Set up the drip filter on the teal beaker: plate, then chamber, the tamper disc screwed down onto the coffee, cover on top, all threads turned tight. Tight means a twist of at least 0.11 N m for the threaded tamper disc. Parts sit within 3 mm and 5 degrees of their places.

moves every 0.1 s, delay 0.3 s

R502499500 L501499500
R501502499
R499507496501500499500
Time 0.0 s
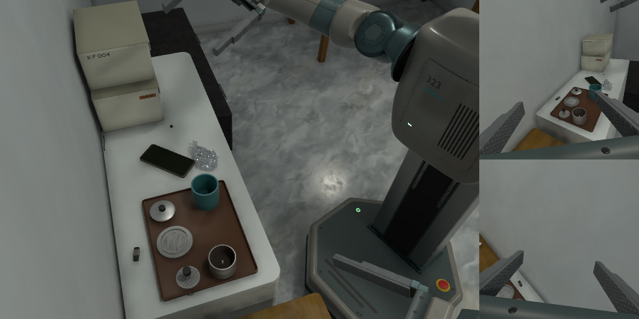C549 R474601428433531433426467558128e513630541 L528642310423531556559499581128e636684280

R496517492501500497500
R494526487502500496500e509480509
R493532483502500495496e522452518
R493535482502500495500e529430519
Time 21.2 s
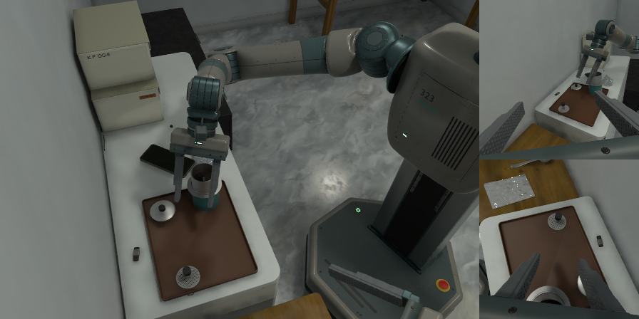C549 R472695384489590458401493510062e488670489 L528651310423531556559499581128e636693280

R498515460517488500492e493484429
R498514460517487500500e494473432
R497513462516488500495e497468436
R497511466514489499500e501470441
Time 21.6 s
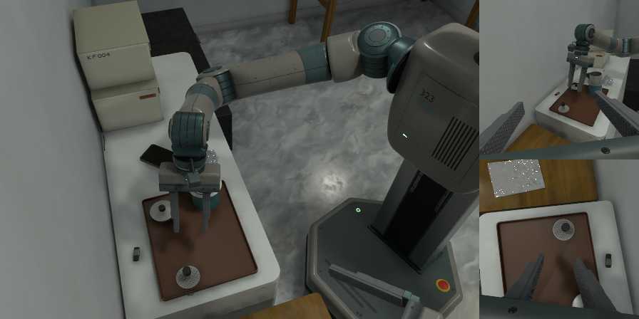C549 R471701369497597477400495493047e484667462 L528651310423531556559499581128e636693280

R497509473511492500500e504476451
R498506482508494500500e505484464
R499503490e503490478
R500501496501498500500e502498489
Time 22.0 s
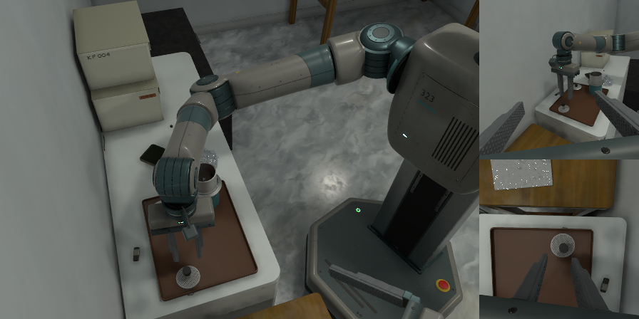C549 R470706356500600496402499478042e484656441 L528651310423531556559499581128e636693280

R500500499500499500497e501500496
hold
hold
hold
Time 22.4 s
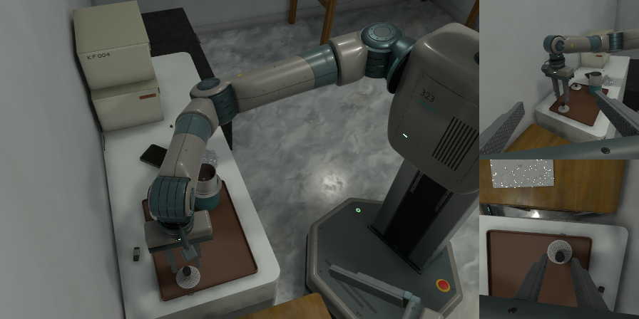C549 R469707353500600500403500475040e485654436 L528651310423531556559499581128e636693280

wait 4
R500499502
hold
hold
hold
R500504501
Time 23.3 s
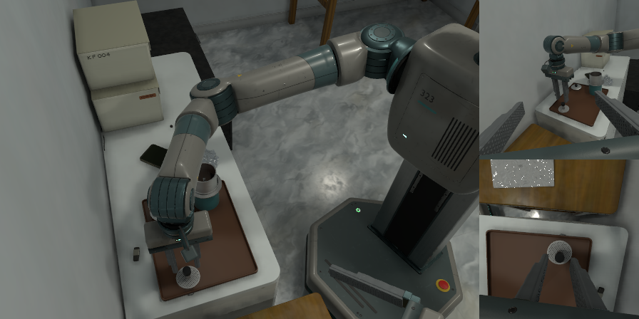C549 R469707353500600500403500474039e485653436 L528651310423531556559499581128e636693280

R500510501
R500517501
R500519501
R500515501
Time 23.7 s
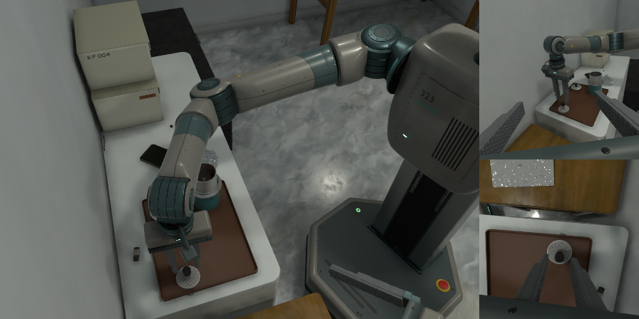C549 R469708353500600500403500474039e485654436 L528651310423531556559499581128e636693280

R500509500
R501504500
hold
hold
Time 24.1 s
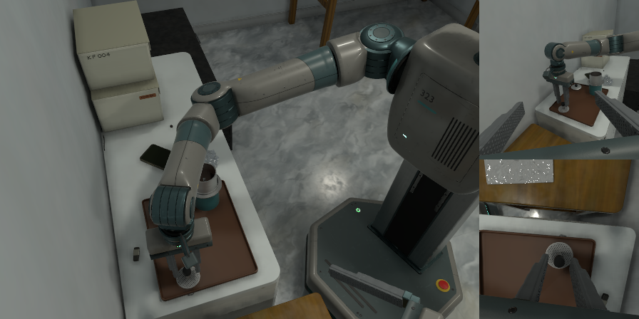C549 R469714353500600500403500474039e485657436 L528651310423531556559499581128e636693280

R500499501500500500468
hold
hold
hold
